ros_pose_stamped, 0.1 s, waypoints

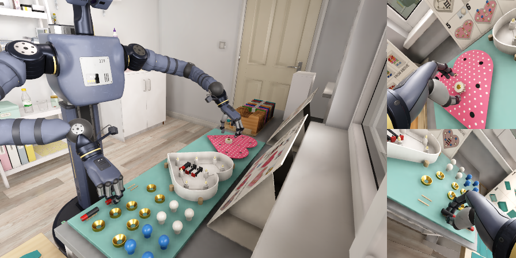R 508 -185 29, 0 -1 -100, 99 14 0, 10, tips 15 35 124, 24 60 126, 7 61 125, -10 41 65, -21 40 58. L 546 418 77, 0 0 -100, -99 -13 0, 56, tips 15 -11 124, 24 -82 125, 6 -83 125, -10 -40 66, -22 -39 60. Base. Camera 1021 -438 489, -59 71 -39, 76 65 6
right_pose: {position: {x: 0.5082, y: -0.1847, z: 0.0293}, orientation: {x: 0.658, y: 0.753, z: -0.003, w: 0.001}}
right_gripper: {position: 0.0103}
right_thumb: {thumb_x: 0.0150, thumb_y: 0.0350, thumb_z: 0.1239}
right_index: {index_x: 0.0236, index_y: 0.0600, index_z: 0.1260}
right_middle: {middle_x: 0.0068, middle_y: 0.0606, middle_z: 0.1255}
right_ring: {ring_x: -0.0101, ring_y: 0.0406, ring_z: 0.0648}
right_little: {little_x: -0.0213, little_y: 0.0396, little_z: 0.0585}
left_pose: {position: {x: 0.5464, y: 0.4178, z: 0.0770}, orientation: {x: -0.753, y: 0.658, z: 0.002, w: 0.001}}
left_gripper: {position: 0.0560}
left_thumb: {thumb_x: 0.0152, thumb_y: -0.0114, thumb_z: 0.1244}
left_index: {index_x: 0.0237, index_y: -0.0822, index_z: 0.1253}
left_middle: {middle_x: 0.0059, middle_y: -0.0825, middle_z: 0.1251}
left_ring: {ring_x: -0.0101, ring_y: -0.0400, ring_z: 0.0663}
left_little: {little_x: -0.0215, little_y: -0.0390, little_z: 0.0597}
base: {forward: 0.0000, left: 0.0000, turn_left: 0.000}

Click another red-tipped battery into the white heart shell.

right_pose: {position: {x: 0.5079, y: -0.1844, z: 0.0392}, orientation: {x: 0.661, y: 0.751, z: 0.001, w: -0.003}}
right_gripper: {position: 0.0000}
right_thumb: {thumb_x: 0.0161, thumb_y: 0.0407, thumb_z: 0.1222}
right_index: {index_x: 0.0228, index_y: 0.0541, index_z: 0.1242}
right_middle: {middle_x: 0.0066, middle_y: 0.0567, middle_z: 0.1243}
right_ring: {ring_x: -0.0102, ring_y: 0.0406, ring_z: 0.0632}
right_little: {little_x: -0.0212, little_y: 0.0396, little_z: 0.0561}
left_pose: {position: {x: 0.5465, y: 0.4178, z: 0.0777}, orientation: {x: -0.753, y: 0.658, z: 0.002, w: 0.001}}
left_gripper: {position: 0.0561}
left_thumb: {thumb_x: 0.0153, thumb_y: -0.0112, thumb_z: 0.1243}
left_index: {index_x: 0.0237, index_y: -0.0824, index_z: 0.1253}
left_middle: {middle_x: 0.0058, middle_y: -0.0827, middle_z: 0.1252}
left_ring: {ring_x: -0.0101, ring_y: -0.0408, ring_z: 0.0659}
left_little: {little_x: -0.0211, little_y: -0.0390, little_z: 0.0604}
